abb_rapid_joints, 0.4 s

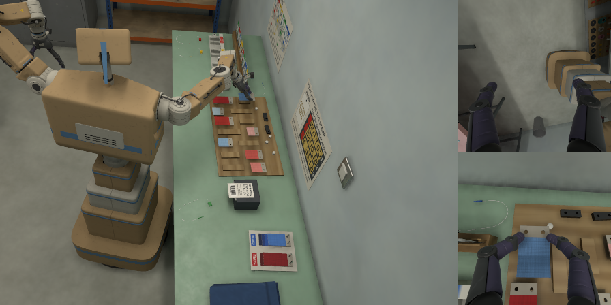R joints 91 31 -108 39 -73 -24 -97, 540 -569 80, 17 -59 -79, -96 -27 0, 37, tips 0 -25 146, 0 28 147. L joints -7 132 18 125 -67 35 -128, 289 414 234, 0 0 -100, 0 -100 0, 126, tips 0 75 146, 0 -74 147. Torso joints 450. Base. Camera -1015 -482 1528, 62 -2 -79, 16 -98 15
T_ROB_R: MoveAbsJ [91.3,31.3,-108.2,39.0,-72.9,-23.8,-96.9], vmax, fine, tool0;
T_ROB_R: g_MoveTo 36.9;
T_ROB_R: Set_thumb [0.0,-25.4,145.9];
T_ROB_R: Set_index [0.0,28.1,146.7];
T_ROB_L: MoveAbsJ [-7.4,131.6,17.8,124.8,-67.1,35.2,-127.6], vmax, fine, tool0;
T_ROB_L: g_MoveTo 126.1;
T_ROB_L: Set_thumb [0.0,74.6,146.0];
T_ROB_L: Set_index [0.0,-74.1,146.5];
Set_torso [449.7];
Set_base [0.0,0.0,0.0];

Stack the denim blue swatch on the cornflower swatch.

T_ROB_R: MoveAbsJ [91.2,31.0,-108.3,38.3,-72.7,-23.6,-97.2], vmax, fine, tool0;
T_ROB_R: g_MoveTo 22.2;
T_ROB_R: Set_thumb [0.0,2.4,133.9];
T_ROB_R: Set_index [0.0,-13.9,126.7];
T_ROB_L: MoveAbsJ [-7.8,131.7,17.9,124.5,-67.0,35.2,-127.6], vmax, fine, tool0;
Set_base [-2.3,-0.5,0.0];
